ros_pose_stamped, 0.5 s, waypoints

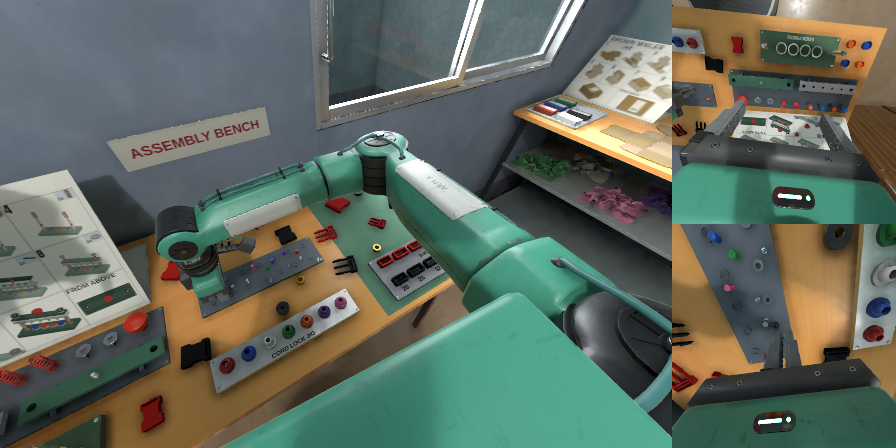R 479 84 41, 0 0 -100, -100 -6 0, 5. L 386 402 286, -1 0 -100, 0 100 0, 110. Base. Camera 127 -31 570, 61 -29 -74, -42 -91 0
right_pose: {position: {x: 0.4793, y: 0.0839, z: 0.0415}, orientation: {x: 0.728, y: -0.686, z: -0.001, w: 0.002}}
right_gripper: {position: 0.0049}
left_pose: {position: {x: 0.3862, y: 0.4015, z: 0.2857}, orientation: {x: 0.000, y: -1.000, z: 0.002, w: 0.004}}
left_gripper: {position: 0.1100}
base: {forward: 0.0000, left: 0.0000, turn_left: 0.000}

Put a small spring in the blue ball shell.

right_pose: {position: {x: 0.3860, y: 0.0690, z: 0.0646}, orientation: {x: 0.727, y: -0.686, z: -0.001, w: 0.002}}
right_gripper: {position: 0.0059}
left_pose: {position: {x: 0.3863, y: 0.4015, z: 0.2857}, orientation: {x: 0.001, y: -1.000, z: 0.000, w: 0.000}}
